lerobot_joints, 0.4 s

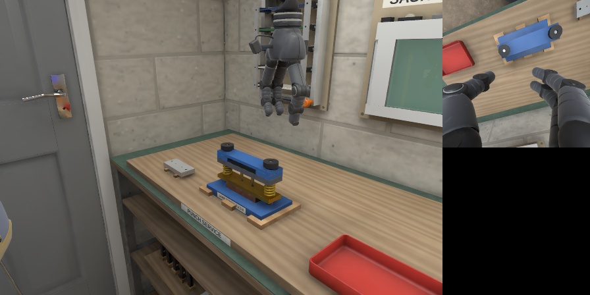R joints 132 9 -120 87 -71 43 75, 794 37 1020, -1 0 -100, 4 100 0, 73, tips 0 -55 177, 15 41 178, -15 41 178. Torso joints 467. Camera 450 -556 1170, 29 90 -34, 95 -32 -2
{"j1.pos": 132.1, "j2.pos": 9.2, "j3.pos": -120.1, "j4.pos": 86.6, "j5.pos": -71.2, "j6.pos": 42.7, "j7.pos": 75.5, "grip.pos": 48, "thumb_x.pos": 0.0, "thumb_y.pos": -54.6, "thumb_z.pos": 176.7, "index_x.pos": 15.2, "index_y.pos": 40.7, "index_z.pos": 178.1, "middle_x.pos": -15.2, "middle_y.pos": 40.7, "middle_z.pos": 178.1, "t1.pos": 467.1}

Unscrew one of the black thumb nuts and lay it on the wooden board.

{"j1.pos": 132.1, "j2.pos": 9.1, "j3.pos": -120.1, "j4.pos": 86.6, "j5.pos": -71.3, "j6.pos": 42.7, "j7.pos": 75.5, "grip.pos": 36, "thumb_x.pos": 0.0, "thumb_y.pos": -41.3, "thumb_z.pos": 176.7, "index_x.pos": 15.2, "index_y.pos": 37.2, "index_z.pos": 178.2, "middle_x.pos": -15.2, "middle_y.pos": 37.2, "middle_z.pos": 178.2, "t1.pos": 467.1}
